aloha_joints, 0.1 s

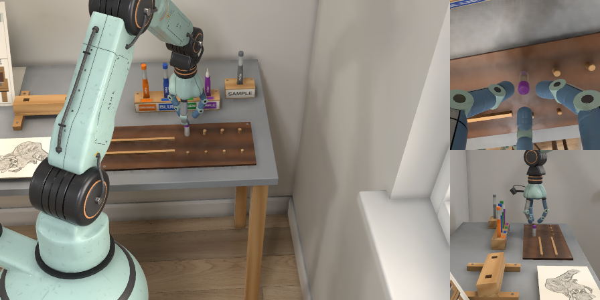R joints -1 28 102 0 41 103, 479 7 879, 0 0 -100, -21 -98 0, 27, tips 0 -22 147, 19 11 147, -19 10 147. Torso joints 250. Base. Camera -658 -606 2015, 65 29 -70, 41 -91 1
[-0.011, 0.492, 1.781, 0.004, 0.709, 1.790, 0.19, 0.000, -0.022, 0.147, 0.019, 0.011, 0.147, -0.019, 0.010, 0.147, 0.250, 0.000, 0.000, 0.000]

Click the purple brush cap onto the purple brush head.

[-0.011, 0.513, 1.786, 0.004, 0.683, 1.790, 0.19, 0.000, -0.022, 0.147, 0.019, 0.011, 0.146, -0.019, 0.010, 0.147, 0.250, 0.000, 0.000, 0.000]
